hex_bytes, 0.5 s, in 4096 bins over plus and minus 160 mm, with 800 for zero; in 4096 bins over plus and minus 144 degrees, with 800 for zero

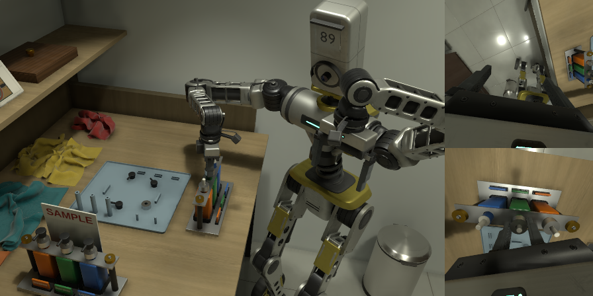R -15 812 1093, -1 100 -1, 14 -1 -99, 32. L 278 533 722, 0 100 0, -67 0 74, 110. Base. Camera 977, 2 55 83, 100 -4 0

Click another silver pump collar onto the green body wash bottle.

7C2819801800800800C53800800800800800800000800800800
